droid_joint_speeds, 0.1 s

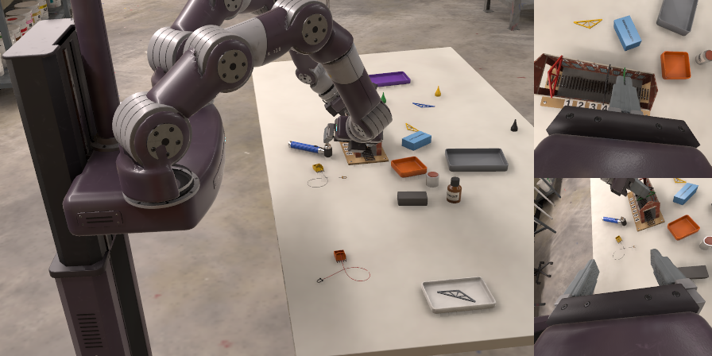R joints -30 55 13 83 90 49 47, 424 221 989, -11 81 -58, 99 2 -16, 92. L joints 48 53 38 62 101 27 42, 501 525 886, 65 5 -76, 7 -100 0, 1. Torso joints 802. Base. Camera 272 -1141 1660, -3 87 -49, 100 0 -6

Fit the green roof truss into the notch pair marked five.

[0.00, 0.00, 0.00, 0.00, 0.00, 0.00, 0.00, 0.03, 0.00, -0.02, 0.00, 0.02, -0.01, 0.00, 0.01, 0.84, 0.000, 0.000, 0.000, 0.00]
